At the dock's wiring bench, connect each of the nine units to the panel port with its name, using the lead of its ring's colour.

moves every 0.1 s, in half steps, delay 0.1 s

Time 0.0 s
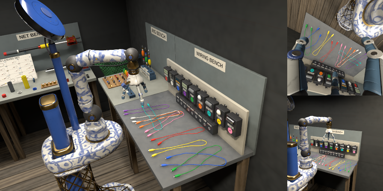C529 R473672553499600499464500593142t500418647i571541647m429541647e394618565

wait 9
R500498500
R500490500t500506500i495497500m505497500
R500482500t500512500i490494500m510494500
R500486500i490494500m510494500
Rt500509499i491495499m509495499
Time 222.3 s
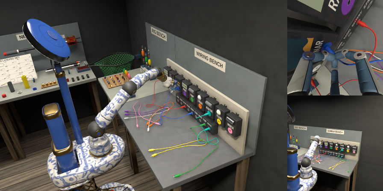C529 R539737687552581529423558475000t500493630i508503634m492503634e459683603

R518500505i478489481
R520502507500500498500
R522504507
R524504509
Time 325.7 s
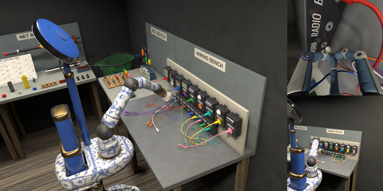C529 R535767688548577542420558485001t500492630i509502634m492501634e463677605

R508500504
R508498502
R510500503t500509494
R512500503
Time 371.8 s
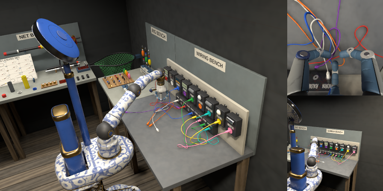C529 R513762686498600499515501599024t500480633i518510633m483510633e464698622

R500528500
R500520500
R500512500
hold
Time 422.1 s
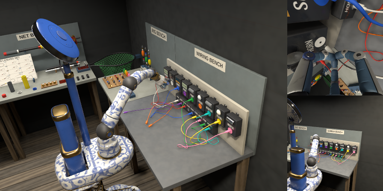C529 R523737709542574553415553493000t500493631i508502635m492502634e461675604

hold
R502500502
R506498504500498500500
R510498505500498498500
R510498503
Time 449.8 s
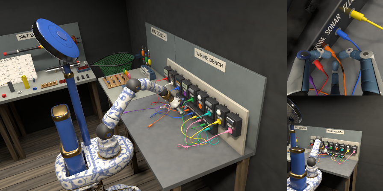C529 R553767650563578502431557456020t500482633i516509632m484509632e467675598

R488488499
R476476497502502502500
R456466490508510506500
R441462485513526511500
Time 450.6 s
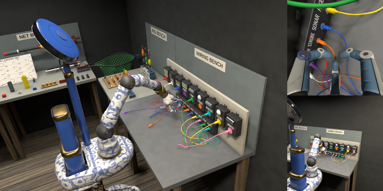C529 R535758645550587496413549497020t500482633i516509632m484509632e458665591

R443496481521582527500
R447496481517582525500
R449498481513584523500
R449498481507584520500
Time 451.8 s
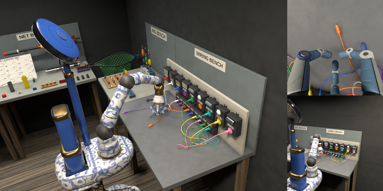C529 R500758632484594470516533593020t500482633i516509632m484509632e457668597

R453532484470566502500
R467540488474550503500
R484538495484530503500
R496528498494512502500
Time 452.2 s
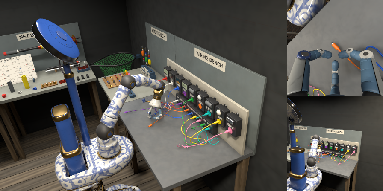C529 R489764628465586463556551565020t500482633i516509632m484509632e459672602

R500514498
hold
R500500500
hold
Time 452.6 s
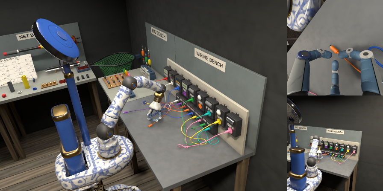C529 R488768628463585462559553561020t500482633i516509632m484509632e460674603

R498502498
R498506494500502500500
R496514492
R496524492500502500500
R496530492500504500500
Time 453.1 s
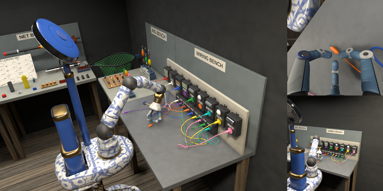C529 R488769627462585463560553560020t500482633i516509632m484509632e460674603

R498530496
R500524498
R500516500
R500508500
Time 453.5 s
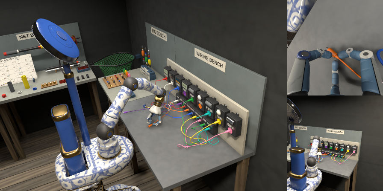C529 R487776626462585463561553559020t500482633i516509632m484509632e462676604

hold
Rm500500501
hold
hold
Rt500499500i497499500m503499500
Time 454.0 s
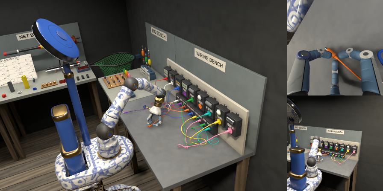C529 R487776626462585463561553559020t500482632i516509632m484508632e462676604

Ri496498500m504498500
Rm504498500
Ri496498500m504498500
Ri496498500m504498500
Ri496498500m504498500
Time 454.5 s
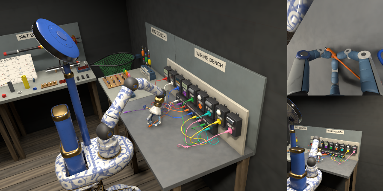C529 R487776626462585463561553559015t500481632i512507632m488506632e462676604

Ri496498500m504498500
Ri498499500m500501500
Rt500504499i495497497m505498497
Rt500505498
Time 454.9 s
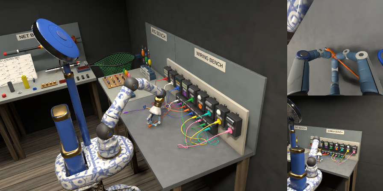C529 R487776626462585463561553559011t500481632i509505633m490505633e462676604

hold
Rm505498497
Rt500502500m505498497
hold
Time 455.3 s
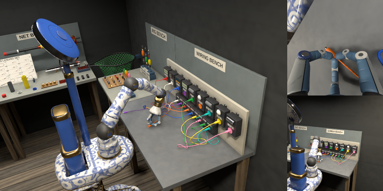C529 R487776626462585463561553559007t500485630i509504633m491504632e462676604

hold
R500488500
R500472498502498500500
R506448496506486498500t500501500i494498496m506497496
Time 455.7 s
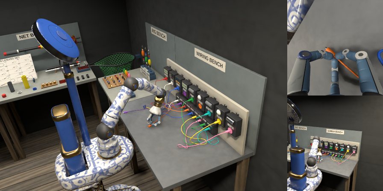C529 R487775626462585463560553560006t500486630i509504633m491504632e461675603

R516432495512470499500t500502500i493497496m507497496
R529426489520450499500i492497495m508497495
R543428480524432497500t500503499i491496494m509497494
R551440475524424495500t500503499i490496493m510496493
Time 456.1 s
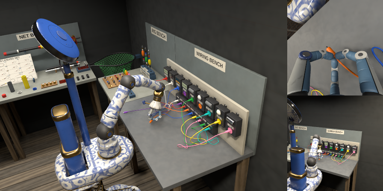C529 R492761624473590464541544580005t500487630i509504633m491503633e456666596

R553452475520422495500t500504499
R557462475514420495500t500503499i488496492m512496492
R557468475510416495500i488496492m512496492
R557472475504416492500t500503499i487495491m513495491
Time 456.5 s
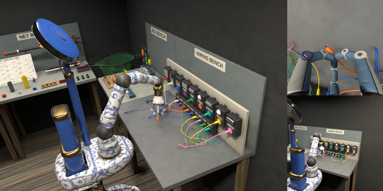C529 R505751619496595468489531594002t500490629i509502633m491502633e451660587

R555474475501418490500i486495490m514495490
R557476477495416490500t500504498i485495489m515495489
R557478475491418489500t500505498i484495489m516495489
R557480477485418489500i483494488m516494488
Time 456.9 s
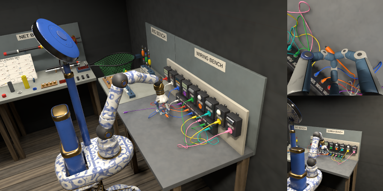C529 R518746614520594473438534570002t500491629i509501633m491501633e447657581

R557480477481420487500t500506497i483494487m517494487
R559482479475422485500t500507496i482493485m518493485
R563482479471424484500i481493484m519493484
R567484479467424484500t500508495i480492484m520492484
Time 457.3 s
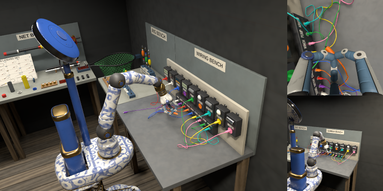C529 R531741609543587477414548518001t500491630i508501634m492501633e445655577

R571486482463428484500i480492483m520492483
R575486490461434482500t500509494i479491482m521492482
R578490498463442484500m521491482
R574494508471458486500
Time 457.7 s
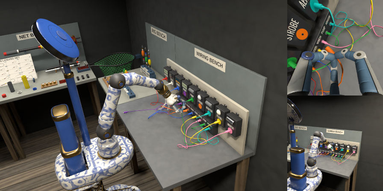C529 R545738607561577482422553467001t500491630i508501634m492501634e447655576

R565496515480474491500
R547498516
R532500510
R514500505500500498500
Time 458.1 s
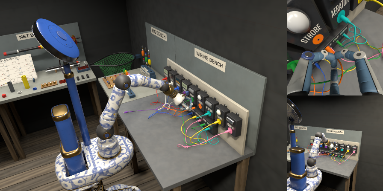C529 R560737609569571484435550443001t500491630i508501634m492501634e455660579

R504500502
R500500500
hold
hold
hold
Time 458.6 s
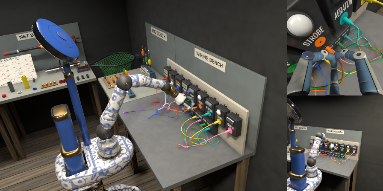C529 R561737610569570484436551443001t500491630i508501634m492501634e455660579

R502500500
R506500502
R508500504
R508500504
R510498505
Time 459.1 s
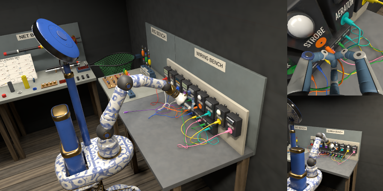C529 R563737610569570484436551443001t500491630i508501634m492501634e457661579

R510498505
R508500504
R508500504
R510500505
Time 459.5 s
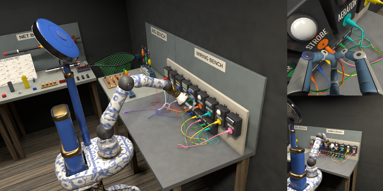C529 R565737611569570484436551443001t500491630i508501634m492501634e458662580

R510500505
R508500504
R508500502
R508500502
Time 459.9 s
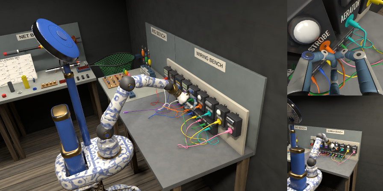C529 R566737612569570484436551443001t500491630i508501634m492501634e460663580

R510500505
R512500505t500509494
R514500507m522491481
R516500507
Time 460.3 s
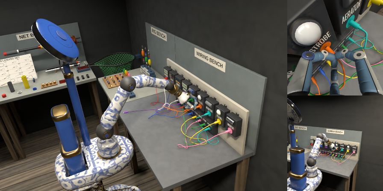C529 R567737612569570484435551443001t500492630i508502634m492502634e460664581

R518502507i478490481
R518502509t500508494
R518502509
R518502509t500508494
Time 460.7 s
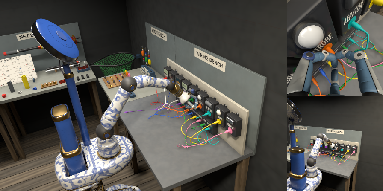C529 R569737613569570484435551443000t500493630i508503634m492503634e462664581

R522502509m522489481
R523504511
R525504511
R506504502500500500500
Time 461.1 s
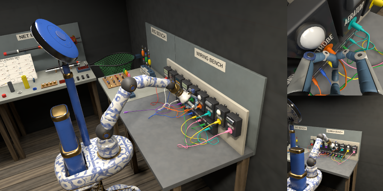C529 R569737613569570484435550443001t500495629i509505634m492505634e463665581

hold
Rt500507494
hold
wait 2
R502502502502498498500
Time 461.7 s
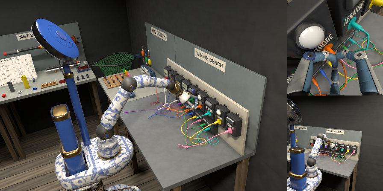C529 R569737613569570484435550443000t500494630i508504634m492504634e462665581

R498502502
R496502500
R494502500
R492502500
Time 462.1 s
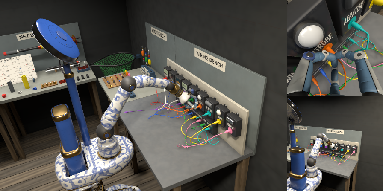C529 R568737613570570485436552443000t500493630i508502635m492502635e461664581

R494500498m522490480
hold
hold
Ri477490480
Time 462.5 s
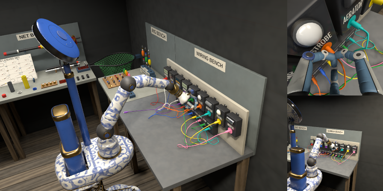C529 R568737613570570485436551443000t500492631i508501635m492501635e460663581

hold
R500498500
hold
Rt500511493
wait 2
Rt500507494i482493484m518493484
Rt500498498i494500492m506500492
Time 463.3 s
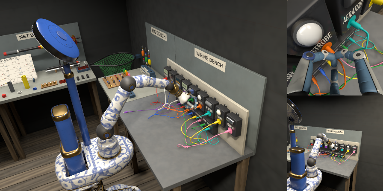C529 R568737613570570485436551443000t500492631i508502635m492501635e460664581

Rt500491502i505506497m495506497
R498500500t500490502i508508498m492508498
Ri508509499m492509499
Rt500494502i506505501m494505501
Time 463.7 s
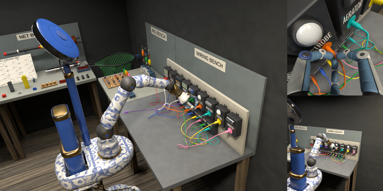C529 R567737613570570485436551443013t500484632i512507632m488507632e460663581

Rt500498500i502501500m498501500
hold
Rt500501499
Rt500501500
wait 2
R492492500
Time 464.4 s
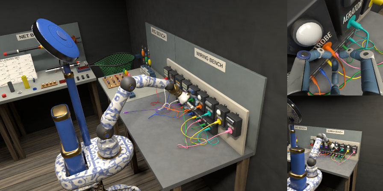C529 R568737613570570485436551443021t500482632i516509632m484509632e460663581

R478484501
R454476508504504502500
R429474516510512505500
R410482527522526509500
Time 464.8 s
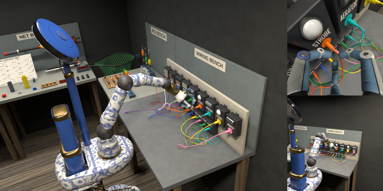C529 R558733614568571485433553447021t500482632i516509632m484509632e453659579

R402498537535540514500
R402508541541550516500
R406512545541556516500
R410516545541562518500
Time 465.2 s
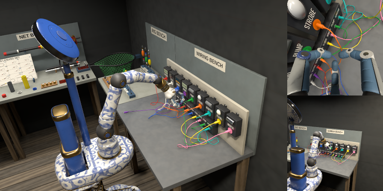C529 R540733622558580485419556482021t500482632i516509632m484509632e447656579

R414518546539564520500
R418518546535568520500
R420518544533570520500
R420518546531574520500
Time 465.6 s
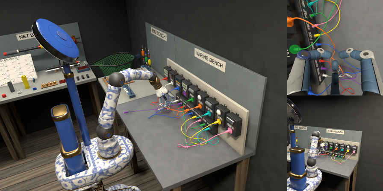C529 R521737631540590485418543537021t500482632i516509632m484509632e444656582

R422518544527574519500
R424520544523576521500
R426518542519576521500
R424520544515580521500
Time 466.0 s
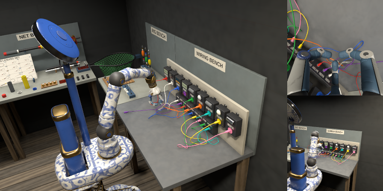C529 R504741641520597486447522582021t500482632i516509632m484509632e444657586

R424520544511580521500
R426520546505578522500
R426520546503578522500
R424522546499580522500
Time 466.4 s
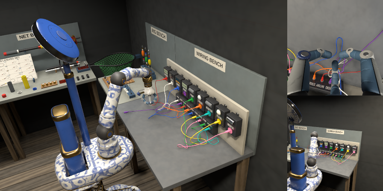C529 R487745650499599487499513599021t500482632i516509632m484509632e445659592

R422522546493580522500
R421522550489578521500
R421524550487576521500
R419526550483574521500
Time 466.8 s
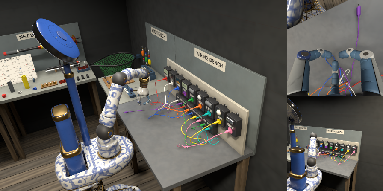C529 R467751662475596489557524579021t500482632i516509632m484509632e446664601

R417528552479572523500
R415532554477568521500
R415536554475564521500
R423544548477554519500
